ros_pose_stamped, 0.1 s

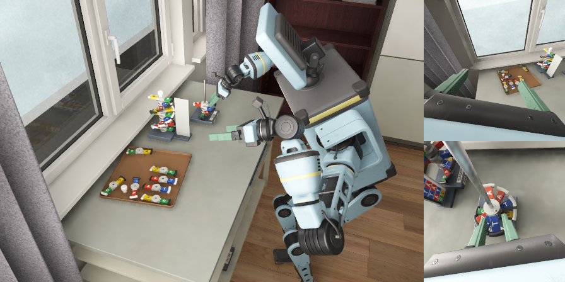R 425 -539 98, 59 -6 -81, -10 -99 0, 33. L 467 247 474, 84 -42 -33, -52 -78 -34, 110. Base. Camera 587 1150 1140, -8 -79 -61, -100 10 0
right_pose: {position: {x: 0.4253, y: -0.5391, z: 0.0979}, orientation: {x: 0.949, y: -0.049, z: 0.310, w: 0.016}}
right_gripper: {position: 0.0327}
left_pose: {position: {x: 0.4668, y: 0.2475, z: 0.4741}, orientation: {x: 0.746, y: -0.331, z: 0.577, w: 0.026}}
left_gripper: {position: 0.1100}
base: {forward: 0.0000, left: 0.0000, turn_left: 0.000}

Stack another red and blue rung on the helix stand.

right_pose: {position: {x: 0.4239, y: -0.5390, z: 0.1010}, orientation: {x: 0.949, y: -0.049, z: 0.310, w: 0.016}}
base: {forward: 0.0000, left: 0.0001, turn_left: 0.000}
